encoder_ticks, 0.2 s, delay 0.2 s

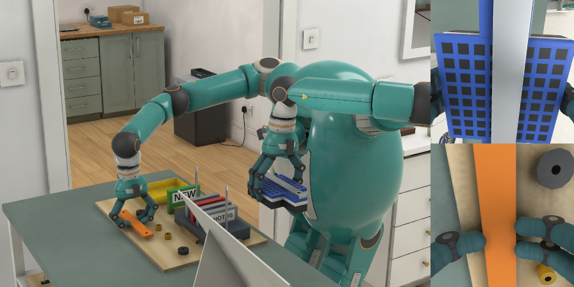R joints 89 28 -75 53 89 -86 -137, 573 -90 14, -7 0 -100, -100 1 7, 23, tips 0 -22 129, 12 18 130, -12 18 130. L joints 104 89 -78 125 107 -86 57, 370 269 202, 6 -1 -100, -100 2 -6, 95, tips 0 58 146, 12 -54 147, -12 -54 147. Torso joints 478. Base. Camera 1219 1401 797, -49 -81 -32, -86 52 0
3061,2368,1195,2652,3066,1071,489,23,0,-22,129,12,18,130,-12,18,130,3227,3063,1163,3470,3270,1070,2693,95,0,58,146,12,-54,147,-12,-54,147,478,0,0,2048

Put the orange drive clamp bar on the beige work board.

3054,2362,1193,2642,3061,1079,484,27,0,-25,129,12,20,130,-12,20,130,3227,3062,1163,3468,3270,1069,2692,81,0,45,147,12,-45,147,-12,-44,147,478,0,0,2048
